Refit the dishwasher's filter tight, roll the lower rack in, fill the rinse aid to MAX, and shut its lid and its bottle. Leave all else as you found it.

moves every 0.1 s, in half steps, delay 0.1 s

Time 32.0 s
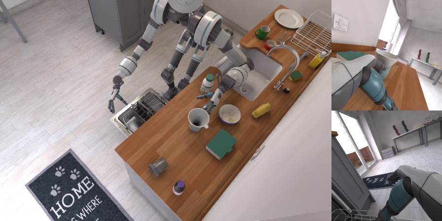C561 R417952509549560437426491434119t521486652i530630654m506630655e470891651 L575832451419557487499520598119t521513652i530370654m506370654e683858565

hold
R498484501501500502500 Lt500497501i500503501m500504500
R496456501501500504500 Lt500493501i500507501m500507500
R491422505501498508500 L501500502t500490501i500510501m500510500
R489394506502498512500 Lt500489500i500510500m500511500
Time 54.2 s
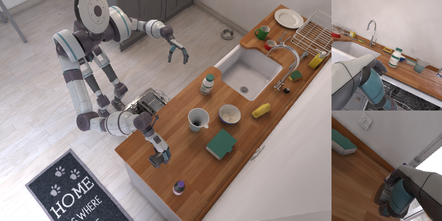C561 R510826360508594468568471432062t522515653i530597654m506599654e389838417 L537835550491556418404516521101t521503653i530381655m506381655e448862677

R518508635457464503500e459538509 Lt500508499i500493499m500492500
R518508635457464503500e463530508 Lt500504499
R517508633456464501500e469526508
R517510631454464502500e473524508
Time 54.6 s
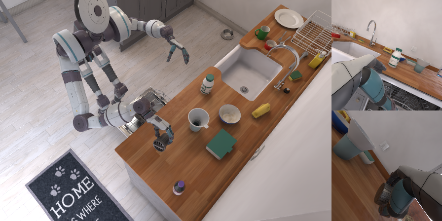C561 R514827387518580443582456463062t522515653i530597654m506599654e381847419 L537835550491556417404516521119t521513652i530371654m506370655e448862677

R517510631455464504500e477520507
R517508631455464504500e483514505
R516510629454464502500e486510502 L501498497501502497500
R515512627454464502500e490506501 L505486490506508494500
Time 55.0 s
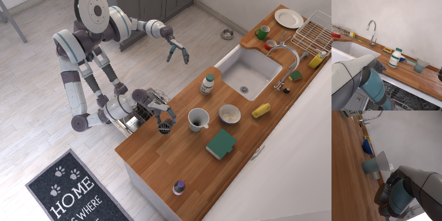C561 R518827413533559426587451500062t522515653i530597654m506598654e377851421 L537835550491556418404516521119t521514652i530372654m506370655e448861677

R515510627454462502500e494502500 L508468481513516488500
R517510627455462504500e499496498 L511452467519524479500
R517512625455462504500e507492496 L511442457525530473500
R516510623453462503500e513486494 L508434447528530470500
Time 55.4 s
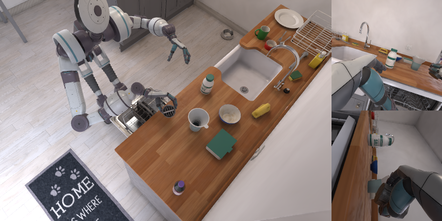C561 R522828440552534422583459538062t522515653i530597654m506598654e376852421 L539829546488563423408523533119t521514652i530372654m506370655e461854680

R516512623453462503500e518480492 L503432444528530470500
R518508622454462502500e528470489 L496430440528530470500
R517508620455462504500e536462487 L491430438528530470500
R517508620455464504500e546454485 L488434435528528470500
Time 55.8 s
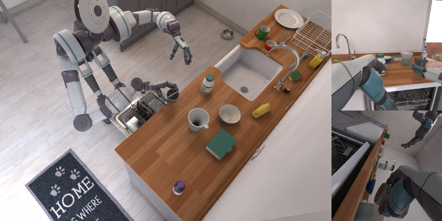C561 R527829469573508432568482571062t522515653i530597654m506598654e382847420 L539815534489582443427532560119t521514652i530372654m506370655e496826678

R517508620455464504500e552446486 L485436433528528470500
R517508620454462502500e561436487 L481442435526528471500
R517506614457464503500 L479450440523526474500
R515506594463470503500 L482466455517520482500
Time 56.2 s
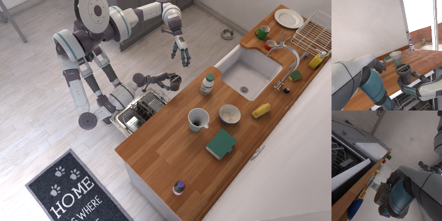C561 R531829492586492450550506586062t522515653i530597654m506598654e390839418 L537804523497592460446532578119t521514652i530372654m506370655e512804672

R512502570471478503500 L490478474511512488500
R508502537484488503500 L496490489505506494500
hold
R502500499501498502500
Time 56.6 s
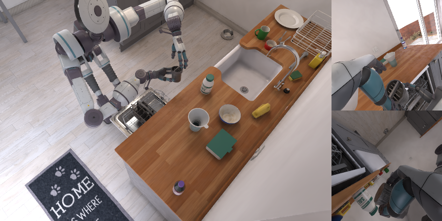C561 R534830508593484467536525590062t522515653i530597654m506598654e401829417 L534799516503595470457528586119t521514652i530372654m506370655e520788666

hold
hold
L500512500t500498501i500502501m500502500
L499526498t500495502i500505501m500505500
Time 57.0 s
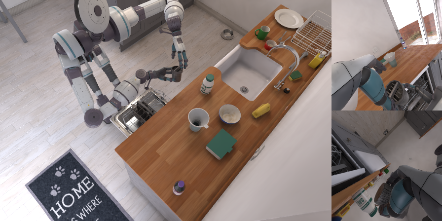C561 R534830508593485467535525590062t522515653i530597654m506598654e401828417 L534799516503595469457529586119t521514652i530372654m506370655e520788666

L499542496499500503500t500496501
L498548494t500495501i500504500m500504500
L499548492t500495500i500503499m500504499
L501540489t500495500i500503499m500504499
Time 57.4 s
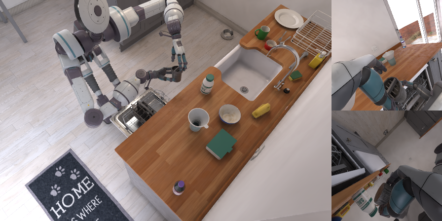C561 R534830508593485467535525590062t522515653i530597654m506598654e401828417 L534807515501595469457529586112t521509653i530377655m506375655e519791667

L501530489t500496500i500504500m500505500
L500522494t500495500i500506500m500506500
L499514496t500495500i500506500m500506500
Rt499518498 Lt500495500i500505500m500505500
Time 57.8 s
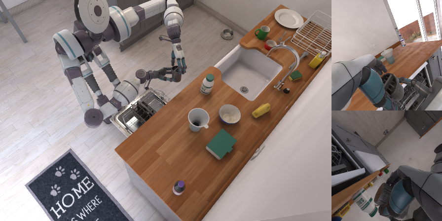C561 R534830508593485467535525590062t522515653i530597654m506598654e401828417 L534813514501595469457529586100t522502653i530383655m506381654e519790667

L500500500t500496500i500506500m500505500
Lt500496500i500506500m500505500
Lt500496500i500506500m500505500
Lt500496500i500506500m500505500
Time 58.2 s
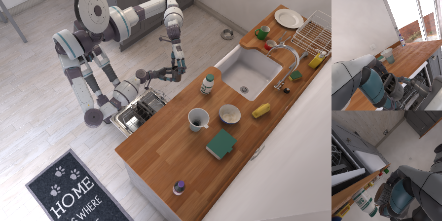C561 R534830508593485467535525590062t521515653i530597654m506599654e401828417 L534814513501595469457529586087t522497653i530391654m506388654e519790667

Lt500496500i500501500m500505500
Lt500496500m500505500
Lt500496500m500505500
Rt502518498 Lt499500500i500501500m499500500
Lt500492500i500507500m500503500
Lt501482500i500513500m500506500
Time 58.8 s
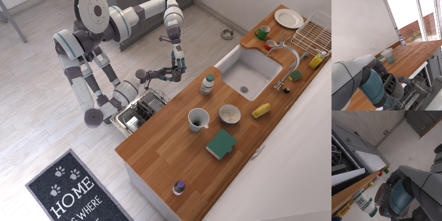C561 R534830508593485468535525590062t521515653i530597654m506599654e401828417 L534814513501595469457529586077t521491653i530394654m505393654e519790667

Lt501476498i500516499m501509499
hold
Lt501476498i499517499m500510499
hold
Rt501514499i500490499m500495499
Rt500505500i500497500m500498500
R498500501t500499500i500501500m500501500
hold
Rt500499500i500501500m500501500
Rm500501500
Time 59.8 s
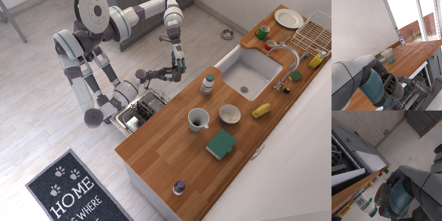C561 R534830508593485468535525590067t521513653i530599654m506601654e401828417 L534814513501595469457529586074t521489654i530396655m505395655e519790667

Rt500497500i500503500m500503500
Rt500494500i500508500m500507500
Rt500492500i500511500m500509500
Rt500490500i500512500m500510500
Rt500490500i500511500m500510500
Rt500489500i500510500m500511500
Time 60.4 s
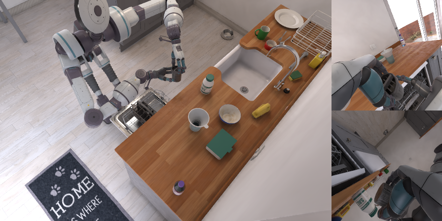C561 R534830508593485467535525590085t521505653i530611655m506610654e401828417 L534814513501595469457529586074t521490654i530396655m505395655e519790667

Rt500493500
hold
Ri500501500
hold
hold
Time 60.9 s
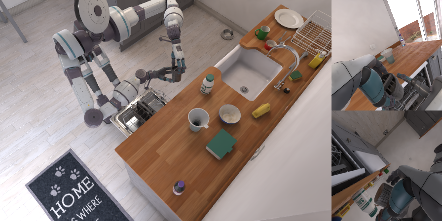C561 R534830508593485467535525590106t521494653i530621655m506621654e401828417 L534814513501595469457529586074t521490654i530396655m505395655e519790667

hold
R496500501
R485502505
R471504509
R457506516
R445508519
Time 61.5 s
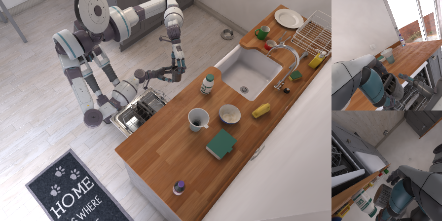C561 R531830509593485467535525590106t521494653i530621655m506621654e399829417 L534814513501595469457529586074t521490654i530396655m505395655e519790667

R440510521e473518496
R440508515502502499500e469520495 L501502504
R447502492512504498500e451532497 L509518516
R454496460524510497500e427548496 L521538533500498500500
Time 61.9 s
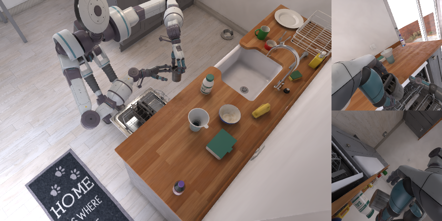C561 R519832513593485467535525590106t521494653i530621655m506621654e394833416 L534814514501595469457529586074t521490654i530396655m505395655e519791667

R466488425539514496500 L532560553500494500500
R475480401549518495500 L538576566499490498500e434594544
R481478387553520494500 L541584571497488499500e422594546
R482478384554520493500 L540586571497486497500e417586541
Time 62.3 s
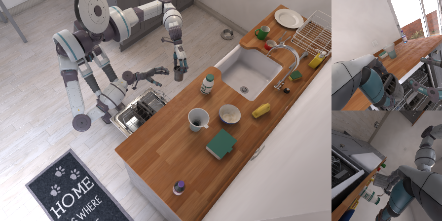C561 R510830496589495454546496589106t521494653i530621655m506621654e371845416 L541828525503595468453530583074t521490654i530396655m505395655e506811676

R483480381554518493500 L539588569499482496500
R485478381554518493500 L536590568501480496500
R486478378554518493500 L536592566499476496500
R488478378554518493500e442524514 L535592564499474496500
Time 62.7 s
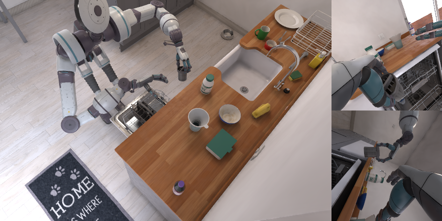C561 R507826475583510446554466577106t521494653i530621655m506621654e357851418 L549844538509594467445532577074t521490654i529396655m505395655e492823682

R490480377554518493500e451516511 L535594562500470494500
R492480375554518493500e459512509 L536594560502468493500
R494482376554516493500e467508508 L537596556503464495500
R496482375554514493500 L538596553503462495500
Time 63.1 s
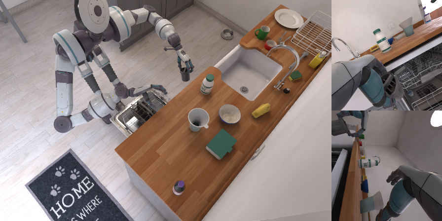C561 R504823450578529444560438551106t521494653i530621655m506621654e346854420 L557863551519593469432535564074t521490654i529396655m505395655e475839685

R499482377556512493500 L539596549505458494500
R499484377556512493500 L539594544507456496500
R501486378555514495500 L534580535508460498500
R502488380555512495500e499484490 L526560523508468498500
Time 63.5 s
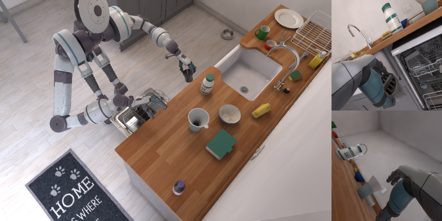C561 R503820424575547453559421516106t521494653i530621655m506621654e341853420 L565883562529593478417536543074t521490654i529396655m505395655e459859676

R503486384554512493500e502482487 L516532512506480498500
R501488384554512493500e505482488
R502490386556512493500e511484488 Lt500476498m502509499
R503490386556512491500e515484489
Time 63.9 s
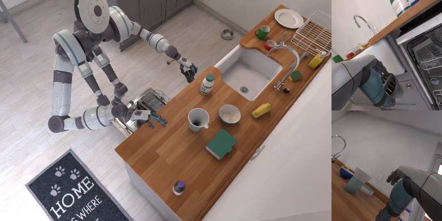C561 R503818400574560469556420479106t521494653i530621655m506621654e341849417 L569891566532594486412535531074t521490654i529396655m505395655e454869668

R505492385553512489500e520488490
R505492385553514487500e525490492
R505494385553516487500
R505492385552516486500
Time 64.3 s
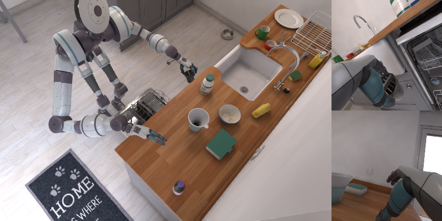C561 R504817377577563488547432444106t521494653i530621655m506621654e345846414 L569891566532594486412535531074t521490653i530396655m506395655e455869668

R507496384551516482500
R508496393546518481500
R505500431530512488500
R502498474
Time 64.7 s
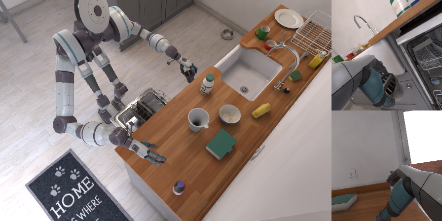C561 R505815354584555501532453418106t521494653i530621655m506621654e353845414 L569891566532594486412535531074t521490653i530396655m506395655e455869668

hold
hold
hold
Lt502476498m500509498
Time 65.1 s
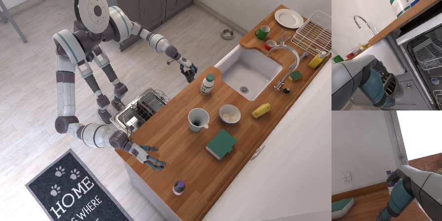C561 R505815351585553502529457415106t521495653i530621655m506621654e355845414 L569891566532594486412535531074t521490653i530396655m506395655e455869668

R503502501
hold
hold
hold
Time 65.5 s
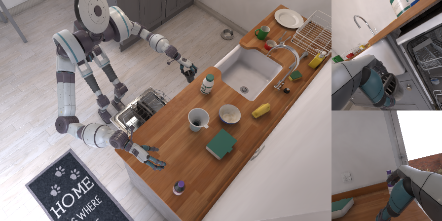C561 R505815351585553502529456415106t521495653i530621655m506621654e355845414 L569891566532594486412535531074t521490654i530396655m506395654e455869668

R504498453520510490500e521498502
R506496406540518481500e549496501
R509498382547522477500
R509500384547522475500
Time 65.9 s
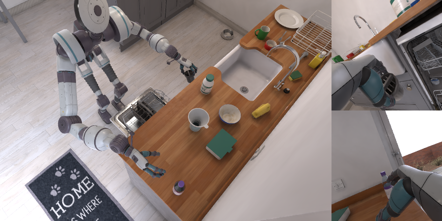C561 R506814339589545504519470407106t521494653i530621655m506621654e359845414 L569891566532594486412535531074t521490654i530396655m506395654e455869668

R508496393542524474500
R506496406535522478500
R504498434525518486500
R504500459516512491500
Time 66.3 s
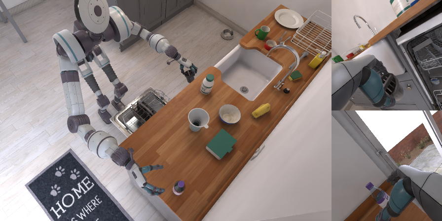C561 R508813319596529502503496400106t521495653i530621655m506621654e374843415 L569891566532594486412535531074t521490654i530396655m506395654e455869668

R502502480507508496500
hold
hold
hold
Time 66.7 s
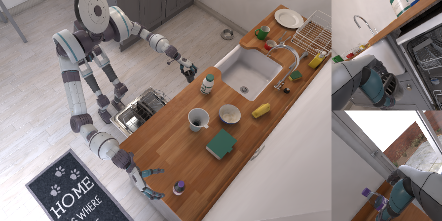C561 R508813315597526499499501400106t521495653i530621655m506621654e378842415 L569891566532594486412535531074t521490654i530396655m506395654e455869668

hold
hold
R498498501
hold
hold
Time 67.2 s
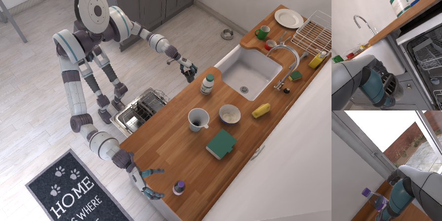C561 R508813315597526498498500400106t521495653i530621655m506621654e378842416 L569891566532594486412535531074t521490654i530396655m506395654e455869668

hold
R516510497t500501500i500498500m500498500
R534522495t500504500i500495500m500495500
R556534497t500504500m500495500
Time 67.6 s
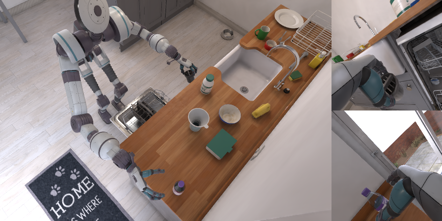C561 R510814314597526499498500400104t521495653i530619655m506620654e379842416 L569891566532594486412535531074t521490654i530396655m506395654e455869668

R565540494t500504500i500495500m500495500e553482508
R572542494t500504500i500495500m500495500e560476510
R572542494t500504500i500495500m500495500e564474511
R572536496t500504500i500495500m500495500
